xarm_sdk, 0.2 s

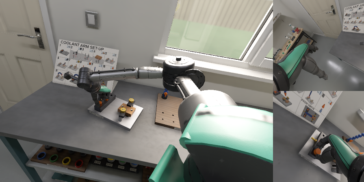R 555 -399 66, 0 0 -100, 31 -95 0, 14, tips 8 31 123, 24 59 125, 5 62 125, -10 43 56, -22 42 51. L 555 -38 489, 0 0 -100, -100 0 0, 96, tips 15 12 123, 21 -106 124, 4 -106 125, -13 -107 122, -28 -104 102. Base. Head -53 26. Camera 134 -74 489, 45 -72 -53, -79 -60 14
right.set_servo_cartesian([554.7, -399.3, 66.2, 179.8, 0.2, 18.3])
right.set_gripper_position(126)
right.move_thumb(7.5, 31.3, 123.4)
right.move_index(23.8, 58.8, 124.6)
right.move_middle(5.3, 62.4, 124.8)
right.move_ring(-10.1, 43.3, 55.9)
right.move_little(-21.8, 41.9, 51.1)
left.set_servo_cartesian([555.4, -38.3, 488.5, 180.0, -0.1, -90.0])
left.set_gripper_position(850)
left.move_thumb(15.1, 12.0, 123.1)
left.move_index(21.1, -105.7, 124.2)
left.move_middle(4.0, -106.2, 125.3)
left.move_ring(-12.5, -106.9, 121.5)
left.move_little(-28.1, -104.4, 102.2)
base.move(0.0, 0.0, 0.0)
head.move(-53.4, 26.3)

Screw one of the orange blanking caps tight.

right.set_servo_cartesian([554.9, -399.4, 67.8, 179.8, 0.2, 10.8])
right.set_gripper_position(4)
right.move_thumb(29.5, 63.0, 108.8)
right.move_index(20.3, 43.0, 117.7)
right.move_middle(5.9, 48.6, 118.6)
right.move_ring(-10.2, 42.9, 55.8)
right.move_little(-21.4, 41.9, 51.1)
left.set_servo_cartesian([555.4, -38.3, 488.4, 180.0, -0.1, -90.0])
base.move(-0.1, 0.0, 0.0)
